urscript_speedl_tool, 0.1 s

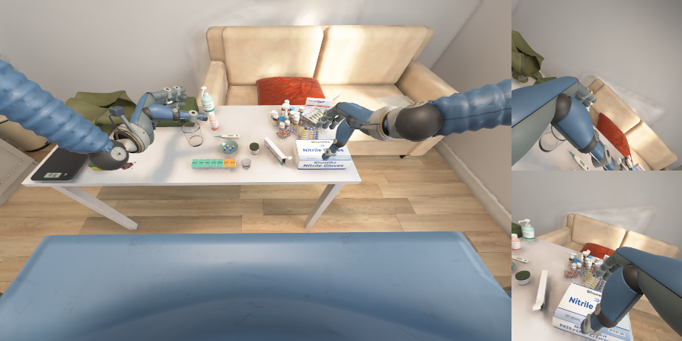R 273 483 510, -27 95 18, 7 -17 98, 127, tips 26 -1 198, 36 151 200, 7 152 200, -22 153 194. L -244 377 581, 78 23 58, 59 3 -81, 154, tips 26 17 196, 37 -167 199, 7 -168 200, -22 -169 194. Camera 609, 0 81 59, 100 0 0

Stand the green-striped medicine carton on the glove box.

speedl(in_tool([0.134, 0.009, -0.004, -0.14, -0.16, 0.60]), a=5) # right
rq_move(74) # right
set_thumb([0.001, 0.053, 0.001]) # right
set_index([0.005, -0.046, 0.000]) # right
set_middle([0.000, -0.048, 0.000]) # right
set_ring([0.000, -0.049, 0.000]) # right
speedl(in_tool([-0.001, -0.001, -0.003, 0.00, 0.00, 0.00]), a=5) # left
rq_move(0) # left
set_thumb([0.000, 0.000, 0.000]) # left
set_index([0.000, 0.000, 0.000]) # left
set_middle([0.000, 0.000, 0.000]) # left
set_ring([0.000, 0.000, 0.000]) # left
